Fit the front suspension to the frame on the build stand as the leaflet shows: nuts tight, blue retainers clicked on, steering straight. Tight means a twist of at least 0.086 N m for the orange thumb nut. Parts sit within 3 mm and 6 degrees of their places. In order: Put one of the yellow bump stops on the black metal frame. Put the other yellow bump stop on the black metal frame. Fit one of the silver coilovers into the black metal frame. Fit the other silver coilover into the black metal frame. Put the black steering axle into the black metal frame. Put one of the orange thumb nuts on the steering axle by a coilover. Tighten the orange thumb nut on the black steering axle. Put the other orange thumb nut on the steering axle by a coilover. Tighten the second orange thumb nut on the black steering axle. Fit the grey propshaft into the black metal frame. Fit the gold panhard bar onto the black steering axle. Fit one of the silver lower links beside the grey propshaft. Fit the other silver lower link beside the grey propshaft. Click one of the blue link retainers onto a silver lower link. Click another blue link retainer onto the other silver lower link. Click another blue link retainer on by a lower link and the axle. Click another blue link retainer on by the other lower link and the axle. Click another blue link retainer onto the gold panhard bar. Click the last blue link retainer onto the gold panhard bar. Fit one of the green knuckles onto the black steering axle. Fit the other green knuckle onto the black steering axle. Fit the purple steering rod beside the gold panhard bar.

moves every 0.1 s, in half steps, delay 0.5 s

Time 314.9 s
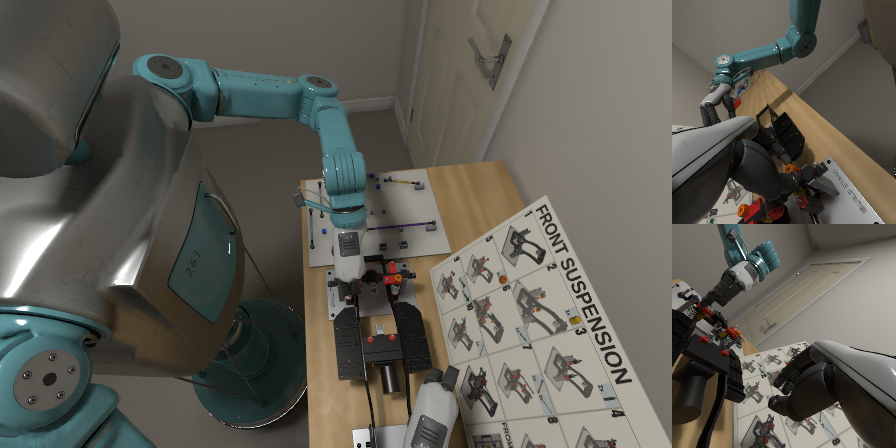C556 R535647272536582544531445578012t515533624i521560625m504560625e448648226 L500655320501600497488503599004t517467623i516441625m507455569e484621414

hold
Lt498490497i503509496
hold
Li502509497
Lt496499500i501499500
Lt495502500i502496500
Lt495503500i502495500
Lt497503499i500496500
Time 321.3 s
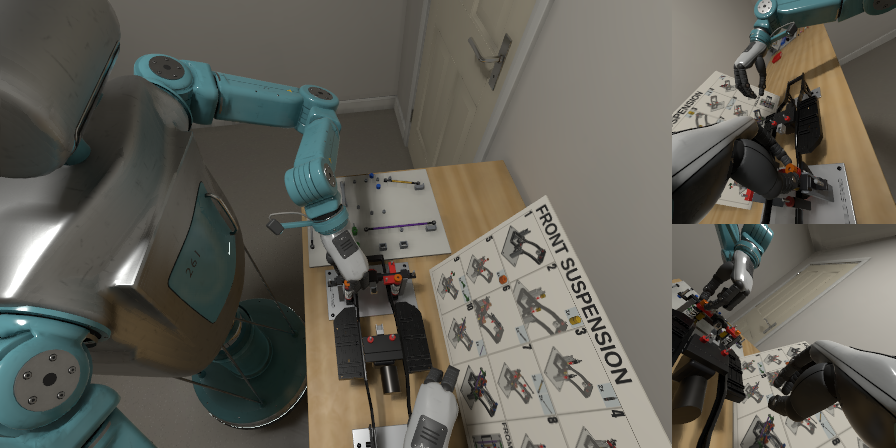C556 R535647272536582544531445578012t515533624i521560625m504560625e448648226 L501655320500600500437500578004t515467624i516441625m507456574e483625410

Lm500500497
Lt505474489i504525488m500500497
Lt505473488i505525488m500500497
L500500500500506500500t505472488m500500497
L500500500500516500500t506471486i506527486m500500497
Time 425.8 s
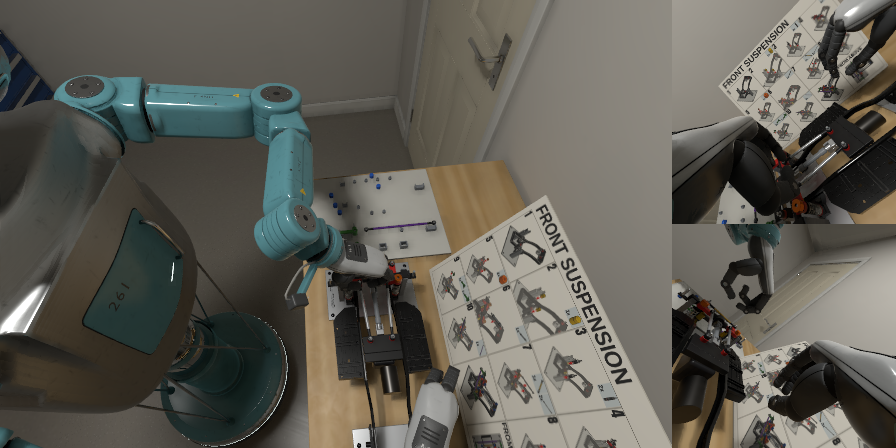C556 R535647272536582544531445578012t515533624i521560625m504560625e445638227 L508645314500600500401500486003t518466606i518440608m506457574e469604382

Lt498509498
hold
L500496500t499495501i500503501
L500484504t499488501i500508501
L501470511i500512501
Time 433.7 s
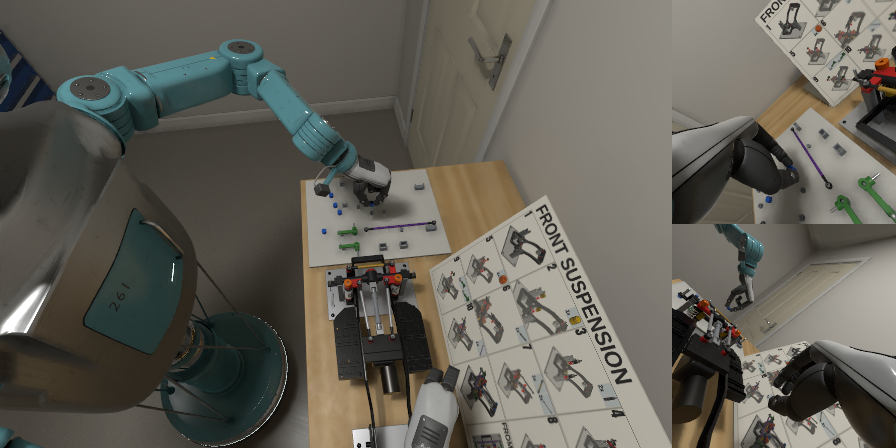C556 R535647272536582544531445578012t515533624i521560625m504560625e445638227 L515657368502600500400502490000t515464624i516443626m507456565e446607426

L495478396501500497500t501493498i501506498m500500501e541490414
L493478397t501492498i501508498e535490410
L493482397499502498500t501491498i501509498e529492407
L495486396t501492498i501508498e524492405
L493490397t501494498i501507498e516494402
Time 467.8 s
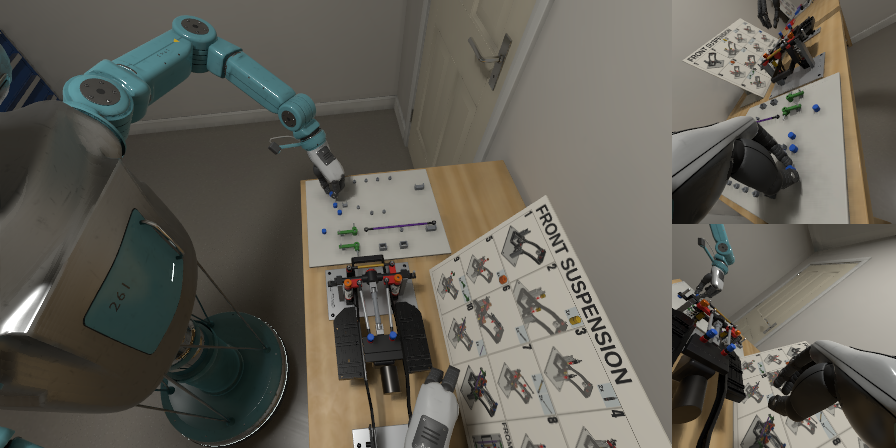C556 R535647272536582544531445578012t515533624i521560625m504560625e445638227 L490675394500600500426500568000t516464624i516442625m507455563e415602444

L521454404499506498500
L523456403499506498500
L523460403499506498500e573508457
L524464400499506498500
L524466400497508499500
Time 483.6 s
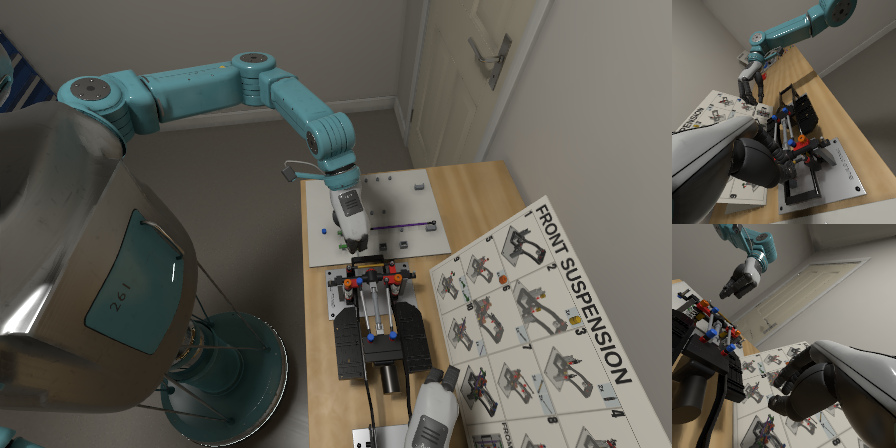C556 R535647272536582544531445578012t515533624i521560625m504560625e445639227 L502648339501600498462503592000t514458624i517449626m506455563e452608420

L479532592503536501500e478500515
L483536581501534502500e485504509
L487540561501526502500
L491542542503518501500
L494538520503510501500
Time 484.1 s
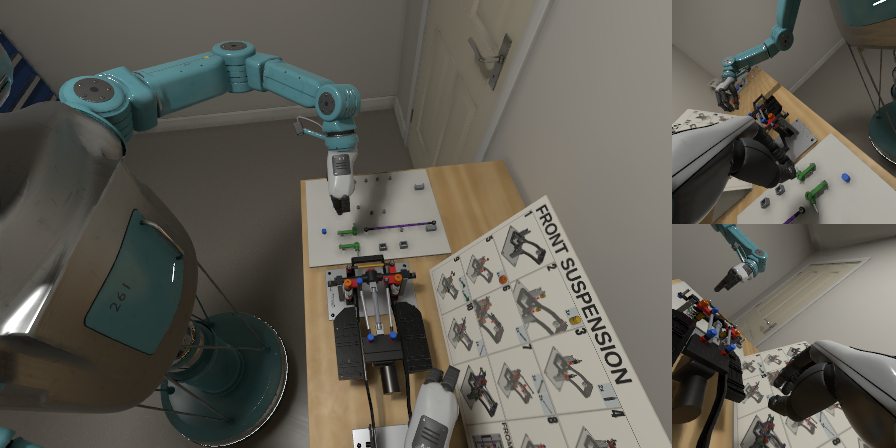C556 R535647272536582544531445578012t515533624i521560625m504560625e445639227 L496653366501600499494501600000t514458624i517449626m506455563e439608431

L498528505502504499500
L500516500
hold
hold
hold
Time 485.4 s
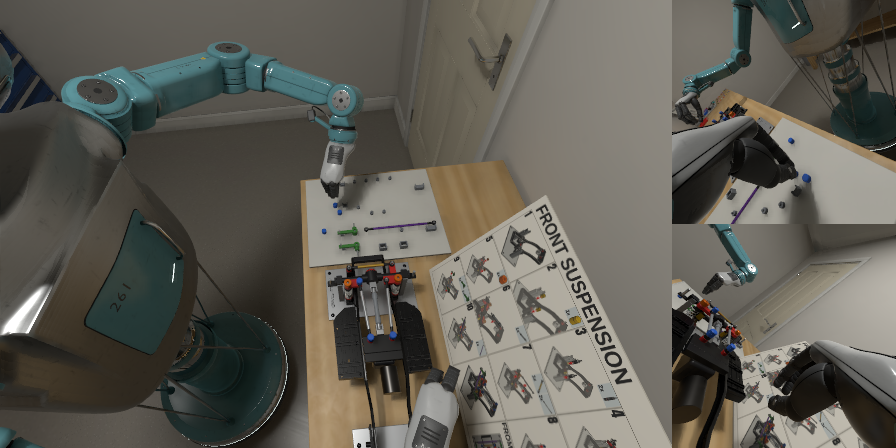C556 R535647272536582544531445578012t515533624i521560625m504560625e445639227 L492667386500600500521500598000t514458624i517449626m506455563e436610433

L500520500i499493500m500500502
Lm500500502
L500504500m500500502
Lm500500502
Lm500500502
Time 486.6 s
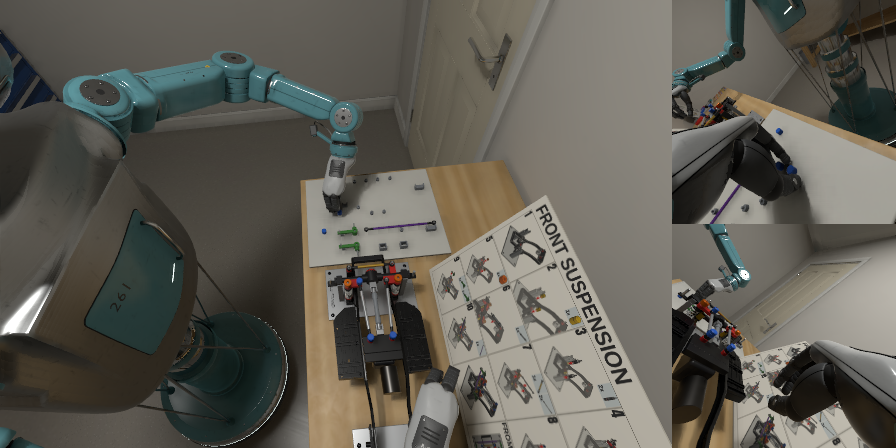C556 R535647272536582544531445578012t515533624i521560625m504560625e445639227 L492678385500600500521500598010t516471624i515436625m506456574e436615431

Lt500496500i501507500
Lt501498499i501505498
Lt501494498i501508497m500500498
Lt502490496i502511495m500500497
hold
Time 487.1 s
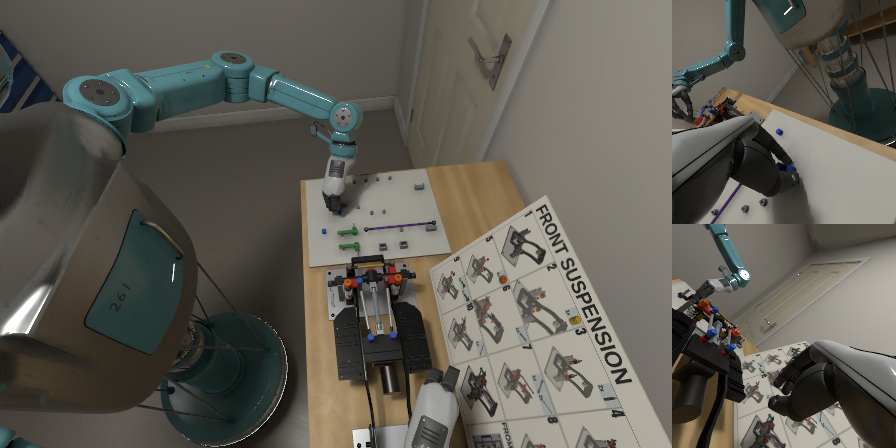C556 R535647271536582544531445578012t515533624i521560625m504560625e445639227 L492678385500600500521500598003t515466624i516440626m506456574e436615431

Lt501489497m500500497
Li502510497m500500497
Lm500500497
hold
L500500500m500500497
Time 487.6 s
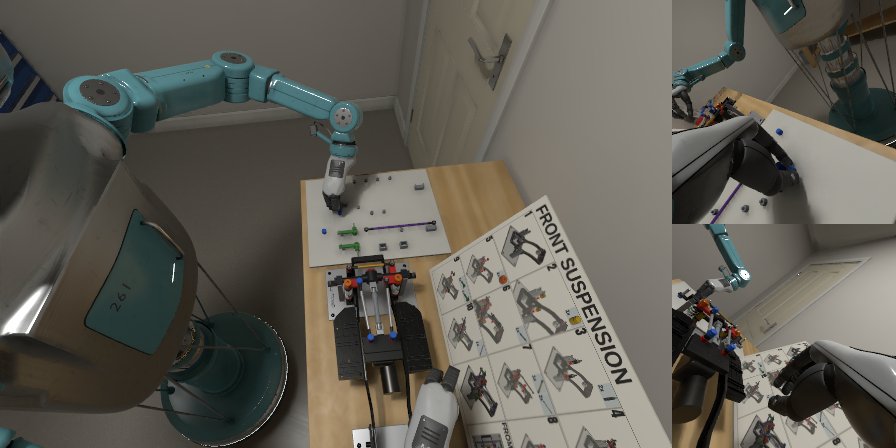C556 R535647272536582544531445578012t515533624i521560625m504560625e445639227 L492678385500600500521500598001t515465624i516443626m506456572e436615431

L500484500
L502466495500498500500
L511452477498490501500t501493498i500508497m500500497
L521448455498480501500t501496499i500505498
L529448435498472501500m500500499e518486491
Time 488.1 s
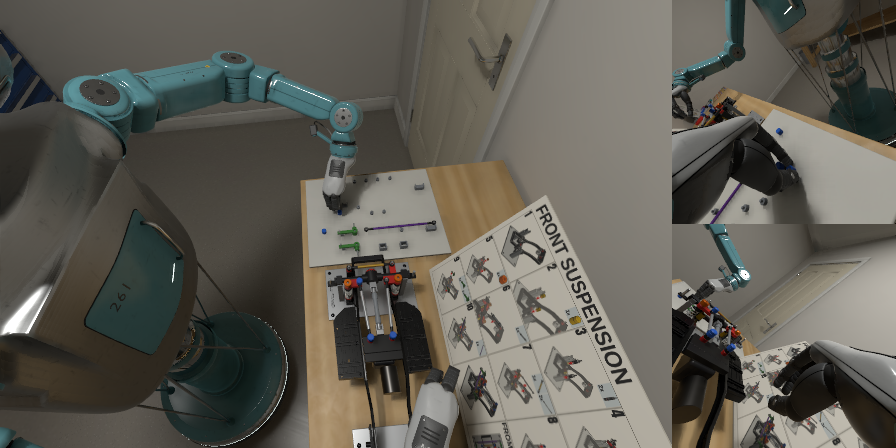C556 R535647272536582544531445578012t515533624i521560625m504560625e445639227 L492678385500600500521500598000t515464624i517443626m506456568e436615431

L533448425500470500500m500500501e524484486
L534450418497468499500m500500502e531488481
L538454416497468499500
L537458414497468499500t501494498
L539460413497470499500t501495499m500500501
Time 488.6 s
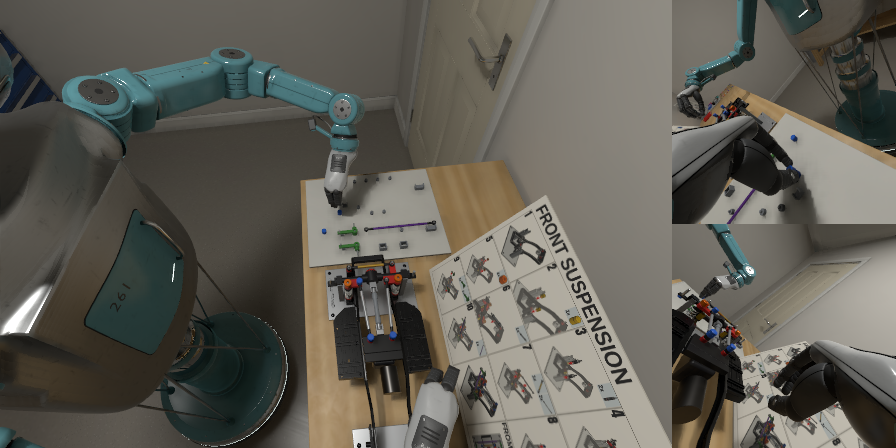C556 R535647272536582544531445578012t515533624i521560625m504560625e445639227 L494669381499600500514501599000t515465624i516443626m506456564e437612431

L538462411497470499500
L538464411498468501500
L538468411499466498500t501493498i501507498
L539472413499466498500t500492498i501508498m500500499e543482446
L536478417497468499500t500491497i501509497m500500497e541482445
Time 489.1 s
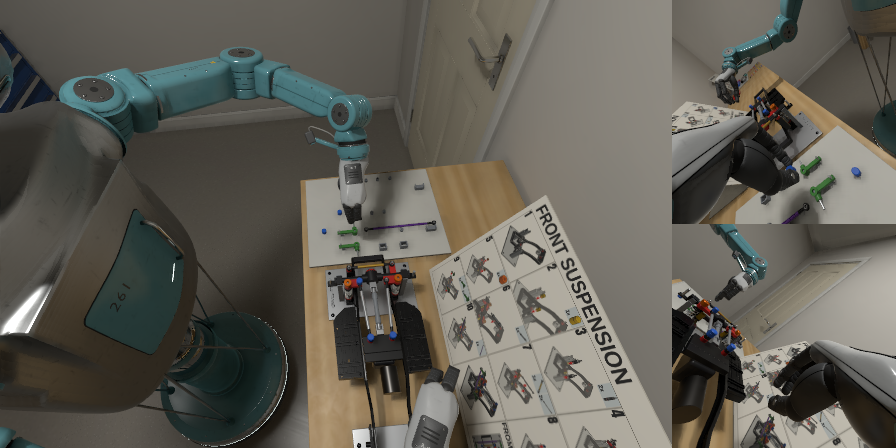C556 R535647272536582544531445578012t515533624i521560625m504560625e445639227 L503656359500600498485502599001t515465624i516443626m506456566e445610426

L533486425497470499500t501490497i502510497
L526504442499474498500t501490496i502511496m500499498
L518518458499480498500m500499498
L509524478499488498500
L504524494t501491497i501509497
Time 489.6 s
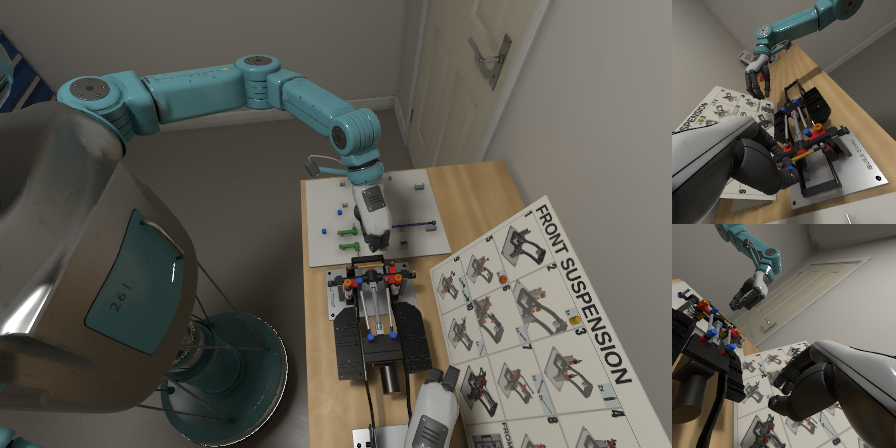C556 R535647272536582544531445578012t515533624i521560625m504560625e445639227 L513647336501600497458503590000t516465624i516443626m506456567e457607412

Lt501495499i501505499
L499506503i500504499m500501502
Lt501496499m500501503
Lm500501503
hold
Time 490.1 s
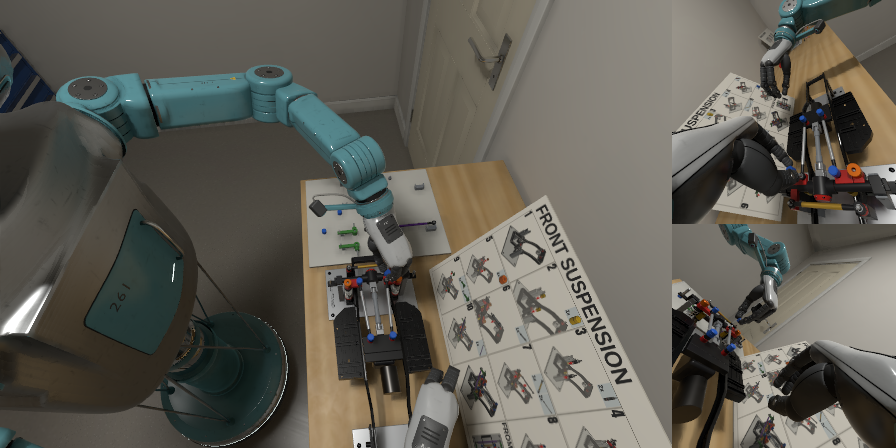C556 R535647272536582544531445578012t515533624i521560625m504560625e445639227 L519649322502600497440504580000t515464624i516443625m507455563e463607402

hold
hold
L500502500
L500506500
L499508498
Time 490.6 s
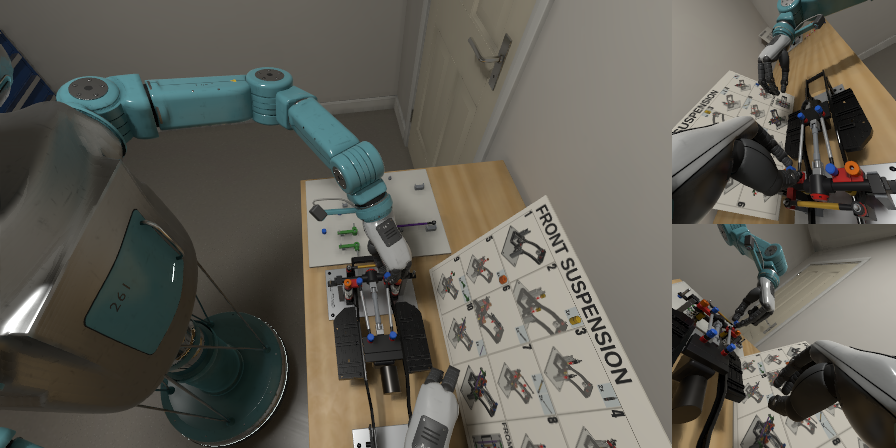C556 R535647272536582544531445578012t515533624i521560625m504560625e445639227 L519651322502600497440504580001t516465624i516443626m507456565e463608402

L499508498
L500508500
L500510500
L500508500
hold
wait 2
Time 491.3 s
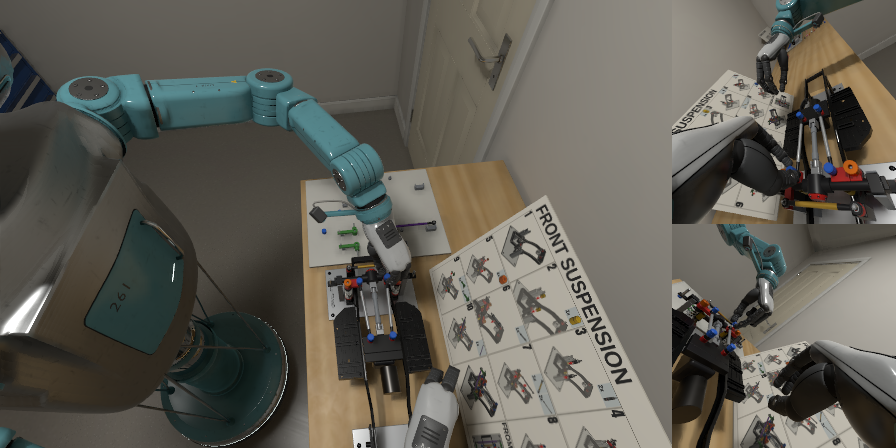C556 R535647272536582544531445578012t515533624i521560625m504560625e445639227 L519652322502600497440504580001t516465624i516443626m507456566e463608402

L500502500t500492498i501509497m500500501
L500504500t501488497i502512496m500500499
L500506500t501488496
L500508500t501487496i502513495m500499498
L500510500t502484494i503515494m500499498
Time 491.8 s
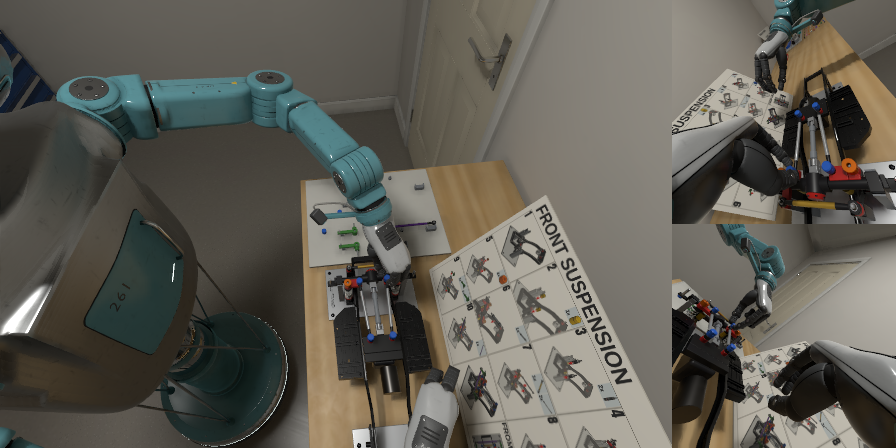C556 R535647272536582544531445578012t515533624i521560625m504560625e445639227 L519653322502600497440504580001t516465624i516443626m507456566e463609402

L501512502t501482493i503518492
L501514502t502479492i504520491
L501514502t502477491i504522490m500500499
Lt503475490i505524489
Lt503475489
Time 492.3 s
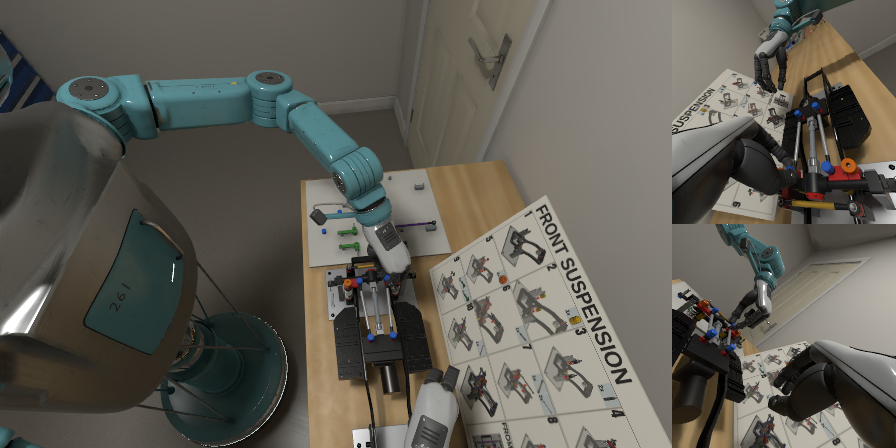C556 R535647272536582544531445578012t515533624i521560625m504560625e445639227 L519654322502600496440504580000t515464624i516444626m507456565e463609402

L501508502
L502504504
L502500504
L503498501
hold
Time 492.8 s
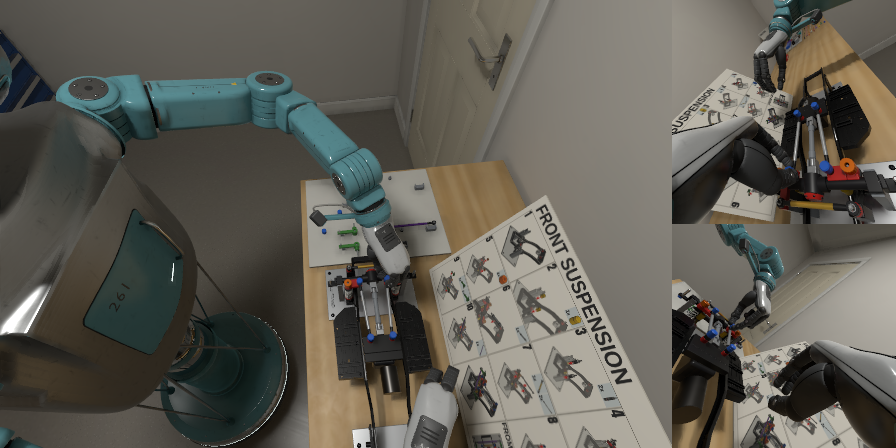C556 R535647272536582544531445578012t515533624i521560625m504560625e445639227 L519654321503600496440505580000t515464624i516445625m507455563e462610402

hold
Lt502481493i504518492
Lt500494498i501506498
Lt500501500i499499500
Lt501503500i495492502
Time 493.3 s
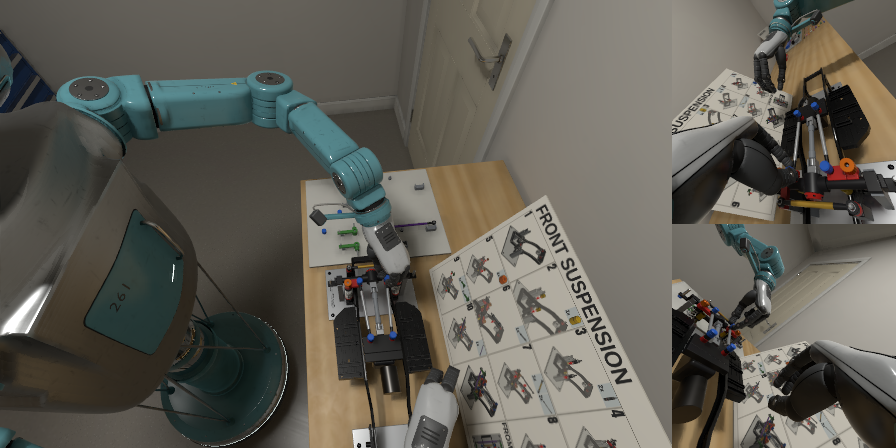C556 R535647272536582544531445578012t515533624i521560625m504560625e445639227 L519654322502600496440504580000t516463624i516444625m507455563e462609402

Lt501503500i498494501
Lt501503500i499494501
Lt500504500i499495500
Li498495500
L500500500i499498500
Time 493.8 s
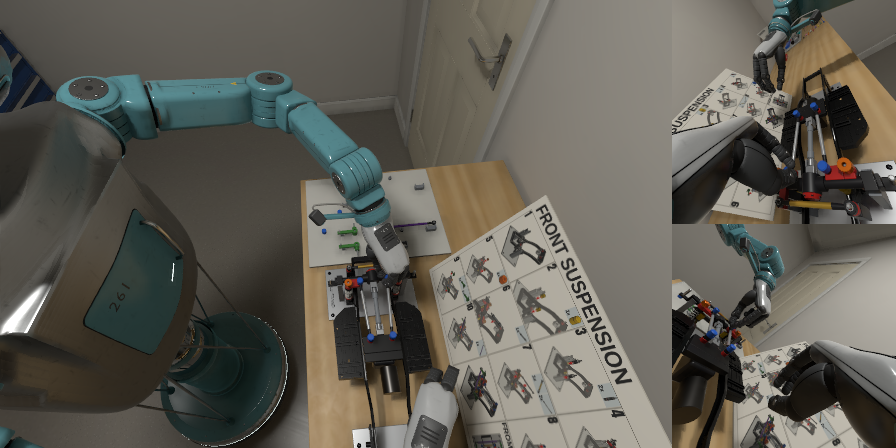C556 R535647272536582544531445578012t515533624i521560625m504560625e445639227 L519654321502600496440504580000t514464624i518447624m507455563e462609402

Lt499500500i499499500m500502503
Lm500501503
Lm500501508
L500498500t500500501m500500506
L500490500m500500504
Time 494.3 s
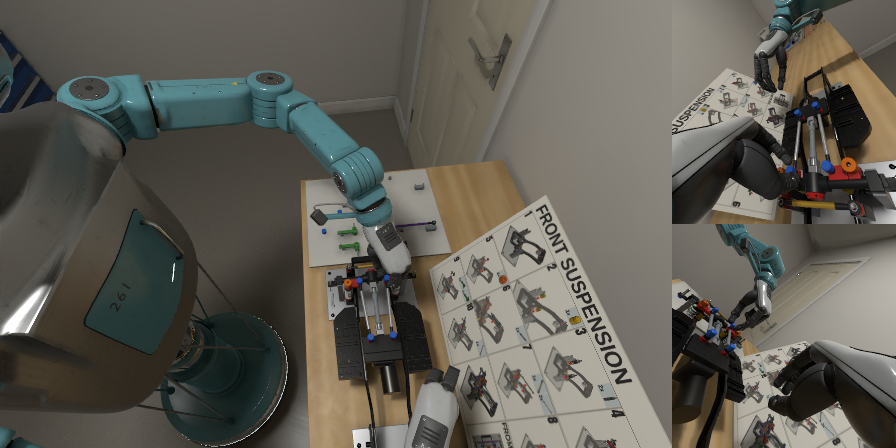C556 R535647272536582544531445578012t515533624i521560625m504560625e445639227 L519654322502600497440504580007t516469624i516438625m507455563e463609401

L499480503m500500502
L493470514500498500500m499500502
L486466531500496500500
L474478558501494502500m500500502
L466492582501492502500m500500502
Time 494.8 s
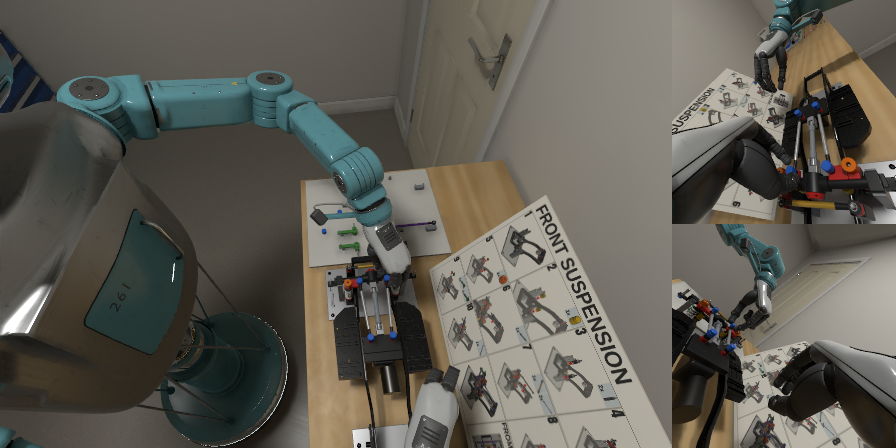C556 R535647272536582544531445578012t515533624i521560625m504560625e445639227 L519653322502600497440504580007t515469624i516438625m507457570e463609401

L459504597501492502500m500500502e444490584
L457512600501492502500
L457520600501492502500
L457524600502492504500
L458528599504492503500
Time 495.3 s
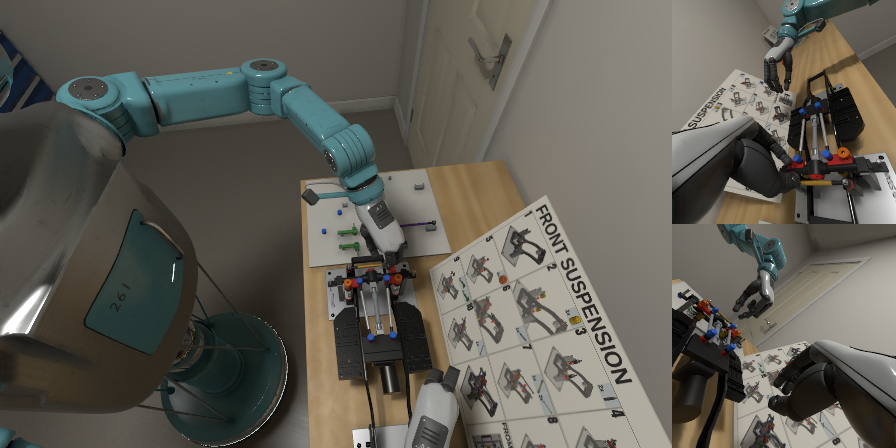C556 R535647271536582544531445578012t515533624i521560625m504560625e445639227 L515647331502600497437504578007t515469625i516438625m506457573e460607408

L460532598504492503500
L461538591501492502500
L465540581501492502500
L474544561501494502500
L482544542501496502500
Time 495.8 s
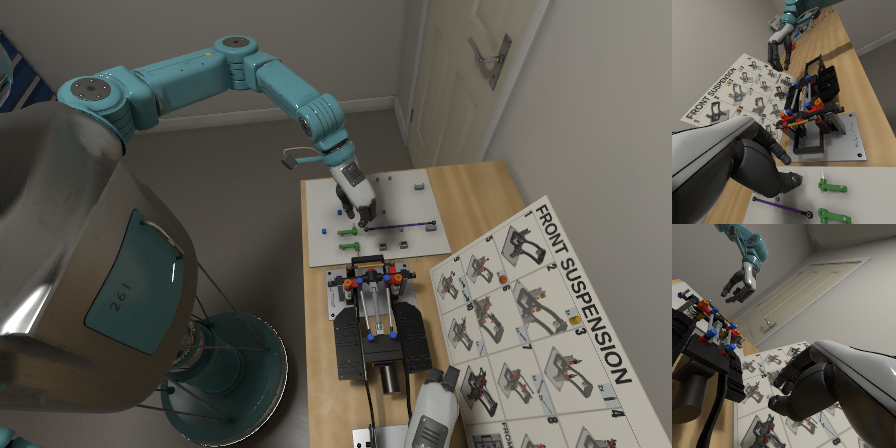C556 R535647272536582544531445578012t515533624i521560625m504560625e445639227 L504651357501600498431502573007t515469625i516438625m506457574e443605429

L491540522
L497530508
L500516500
hold
hold
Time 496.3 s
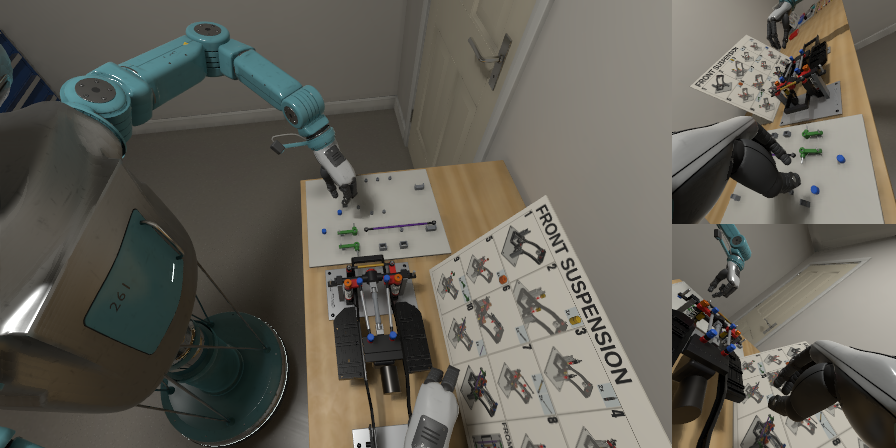C556 R535647272536582544531445578012t515533624i521560625m504560625e445639227 L496662378500600499427501568007t515469625i516438625m506457574e425603440

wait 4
L500522500502498499500t500503500i499497500
L501542502
L501548502t500502500
L500540500i500499500
L500528500
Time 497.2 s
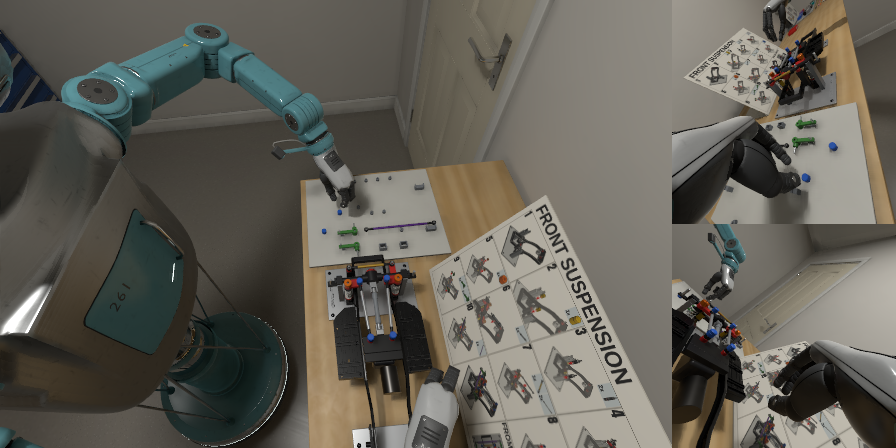C556 R535647272536582544531445578012t515533624i521560625m504560625e445639227 L495667380500600499426500568007t515469625i516438625m506457574e423604441

L500520500e505500497
hold
hold
hold
Lt500493500i500505500
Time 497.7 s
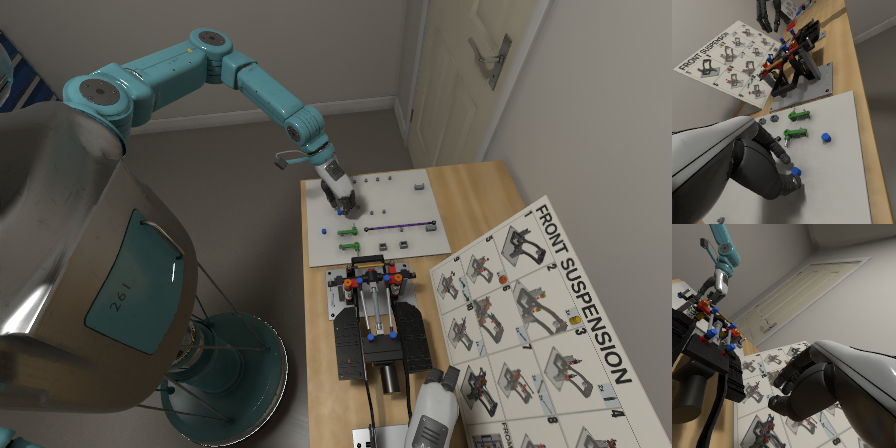C556 R535647272536582544531445578012t515533624i521560625m504560625e445639227 L495675380500600500426500567010t515471625i515436625m506456574e424607440

hold
hold
Lt500493499i500505500
Lt500493499i500505500
Lt500497499i500502500
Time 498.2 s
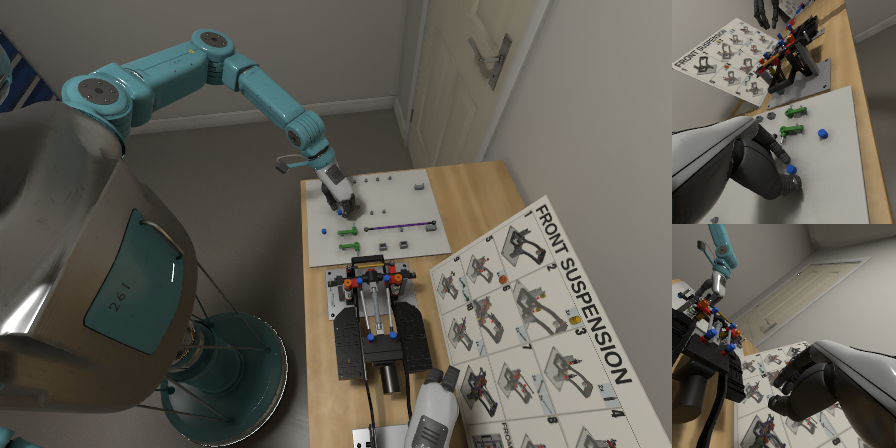C556 R535647272536582544531445578012t515533624i521560625m504560625e445639227 L495678380500600500426500567010t515471625i515436625m506456574e425607440

L500504500t501495498i501504498m500500499
Lt501491497i501508497m500500497
Lt502488496i502510496
Lm500500497
Lm500500497
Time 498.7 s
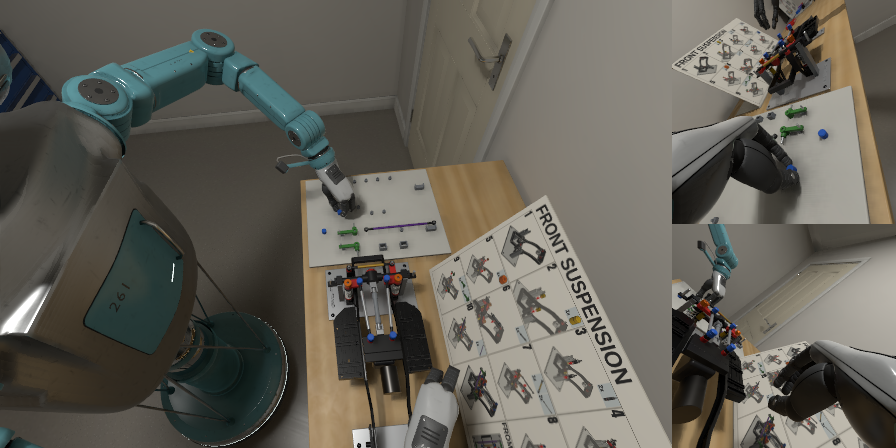C556 R535647272536582544531445578012t515533624i521560625m504560625e445639227 L495678380500600500426500567001t515465625i516442626m506457574e425607440

Lm500500497
Lt501490497m500500497
hold
Lm500500497
hold
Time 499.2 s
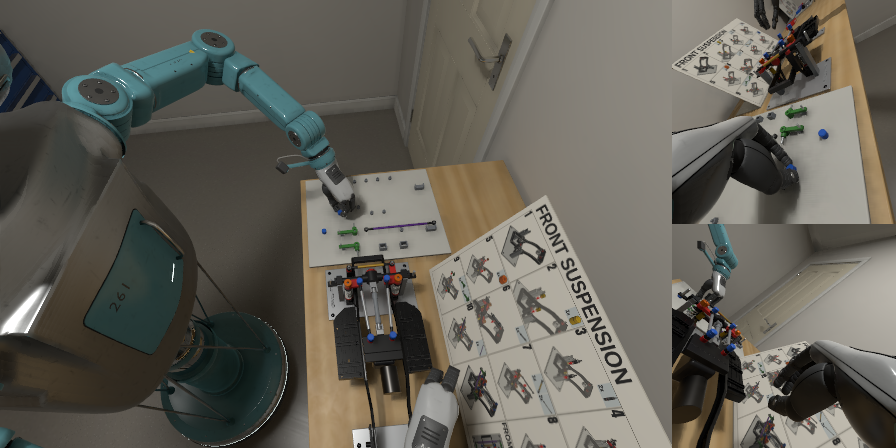C556 R535647272536582544531445578012t515533624i521560625m504560625e445639227 L495678380500600500426500567000t515464624i516442625m506456571e425607440

hold
L499484498m500500497
L501462493
L503444474500498500500
L506438451i501510497m500499498
L509436430499498498500
L510436418
L511438411
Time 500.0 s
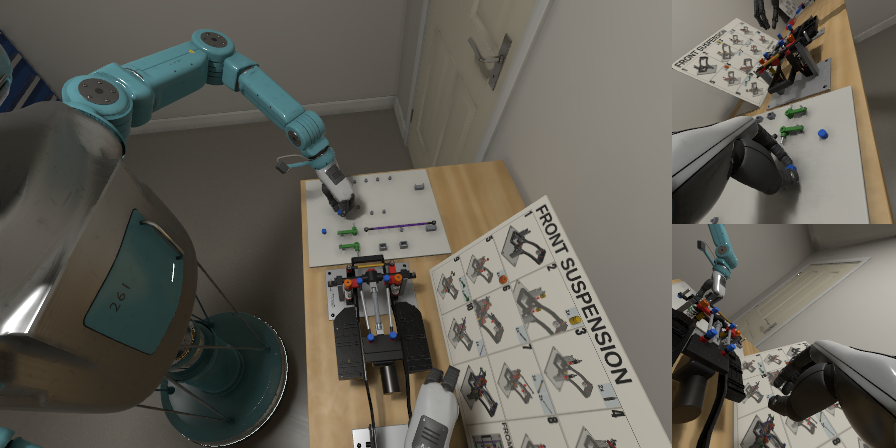C556 R535647272536582544531445578012t515533624i521560625m504560625e445639227 L495677380500600500426500567000t515464624i516442625m506456566e425607440

L511442406497498499500
L512448404e568500452
L512454404499498498500
L511462406499498498500
L509472412
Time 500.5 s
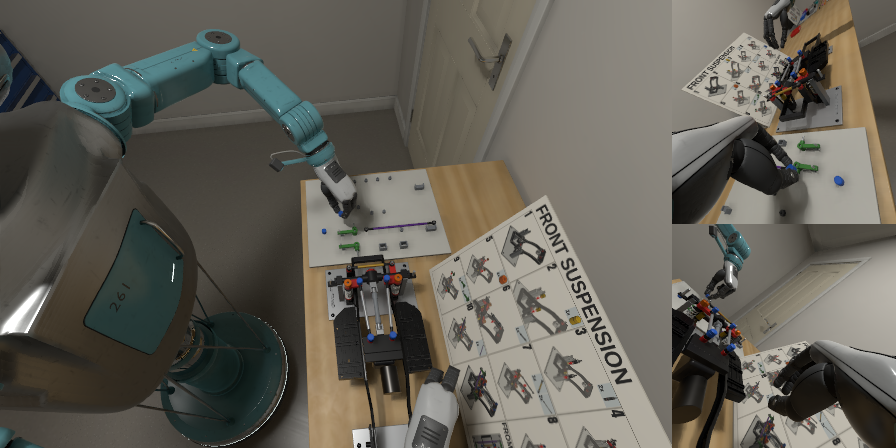C556 R535647272536582544531445578012t515533624i521560625m504560625e445639227 L497661366501600500425501566000t515464624i516442625m506455562e431606437

L509492430498498496500
L505510449
L501524473
L500524491
L500516500
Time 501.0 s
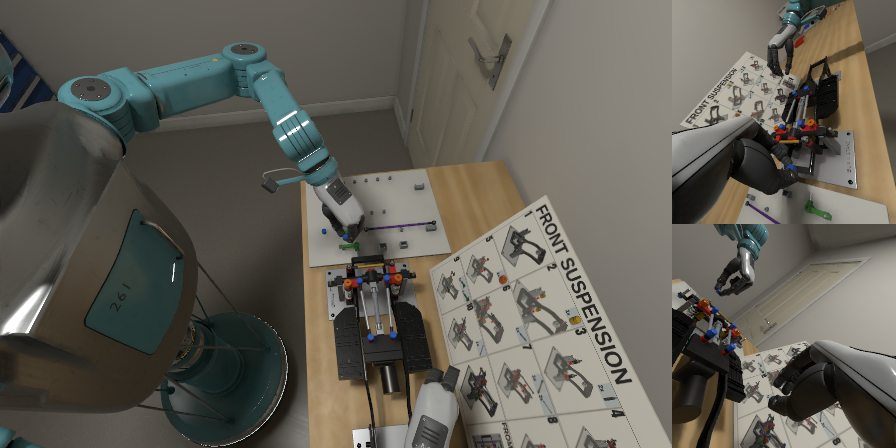C556 R535647272536582544531445578012t515533624i521560625m504560625e445639227 L500648341502600499424502565000t515464624i516442625m506455562e449607423

hold
hold
hold
hold
hold
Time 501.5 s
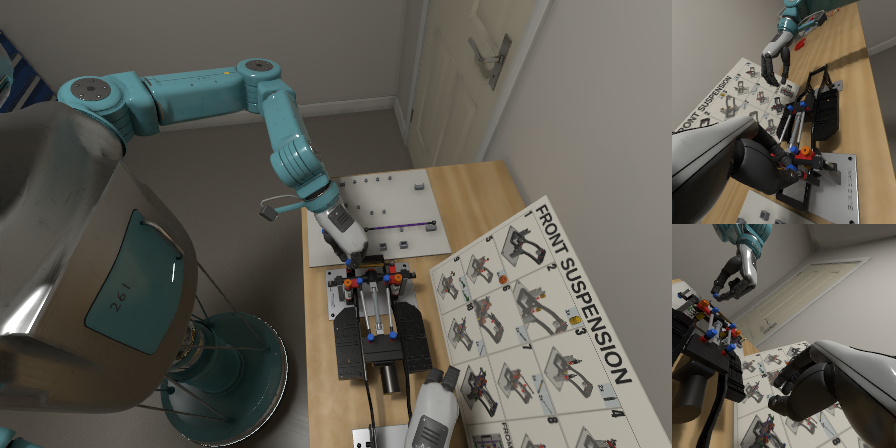C556 R535647272536582544531445578012t515533624i521560625m504560625e445639227 L501650329503600498423504564000t515464624i516442625m506455562e455610414

hold
L500502500
L502506499498500501500
L502508499
L500508500
L500510500
L500510500
L500508500
hold
